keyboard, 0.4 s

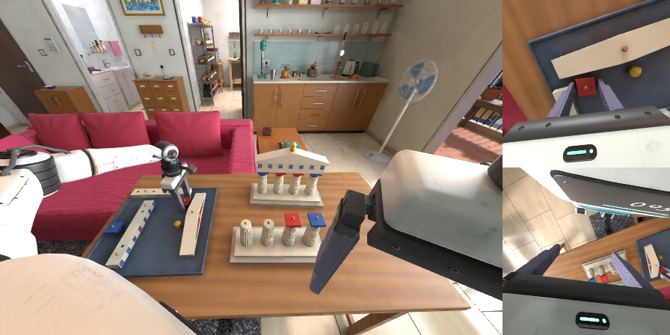R 138 219 41, 0 100 0, -87 0 49, 128. L -291 564 488, 0 100 1, -10 1 -99, 56. Base. Camera 593, 0 61 79, 100 0 0

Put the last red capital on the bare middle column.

L> f1 x28
